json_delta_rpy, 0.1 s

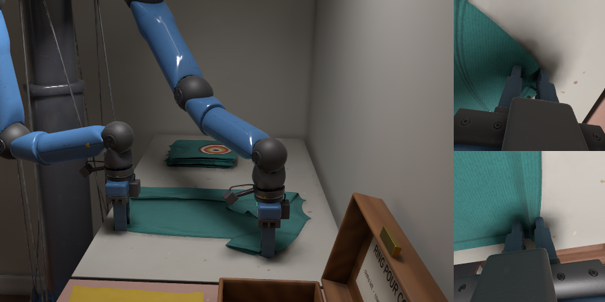R 377 -16 14, 0 0 -100, 78 -62 0, 18. L 670 207 15, 2 2 -100, 78 -62 1, 24. Base. Camera 1401 -462 580, -76 57 -32, 59 81 2

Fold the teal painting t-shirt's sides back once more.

{"right": {"position": {"x": -1.8, "y": 0.3, "z": 0.0}, "grip": 0.13}, "left": {"position": {"x": -1.7, "y": 1.3, "z": -0.1}, "grip": 0.15}}
